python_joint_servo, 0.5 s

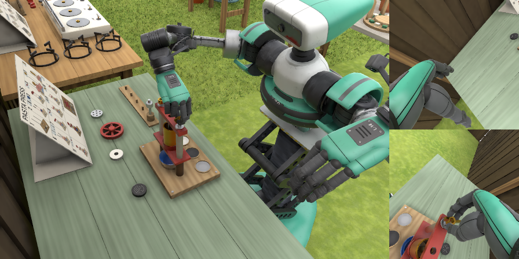R joints 108 35 -69 89 113 -82 -31, 510 -30 1034, 0 0 -100, 0 100 0, 10, tips 15 34 124, 24 58 125, 6 59 125, -10 43 56, -22 41 51. L joints 104 66 -29 90 86 -115 4, 459 398 1185, 0 0 -100, -95 30 0, 96, tips 15 12 123, 21 -106 124, 4 -106 125, -13 -107 122, -28 -104 102. Torso joints 158. Base. Camera 836 561 1592, -40 -63 -67, -86 51 3
right.servo_j([1.883, 0.609, -1.198, 1.557, 1.979, -1.437, -0.547])
right.gripper.move(0.010)
right.move_thumb(0.015, 0.034, 0.124)
right.move_index(0.024, 0.058, 0.125)
right.move_middle(0.006, 0.059, 0.125)
right.move_ring(-0.010, 0.043, 0.056)
right.move_little(-0.022, 0.041, 0.051)
left.servo_j([1.809, 1.155, -0.498, 1.578, 1.503, -1.999, 0.067])
left.gripper.move(0.096)
left.move_thumb(0.015, 0.012, 0.123)
left.move_index(0.021, -0.106, 0.124)
left.move_middle(0.004, -0.106, 0.125)
left.move_ring(-0.013, -0.107, 0.122)
left.move_little(-0.028, -0.104, 0.102)
torso.move(0.158)
base.move(0.000, 0.000, 0.000)

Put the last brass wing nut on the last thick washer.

right.servo_j([1.862, 0.618, -1.202, 1.575, 1.966, -1.420, -0.550])
right.gripper.move(0.000)
right.move_thumb(0.017, 0.049, 0.119)
right.move_index(0.022, 0.050, 0.123)
right.move_middle(0.006, 0.052, 0.122)
right.move_ring(-0.011, 0.043, 0.056)
right.move_little(-0.021, 0.041, 0.051)
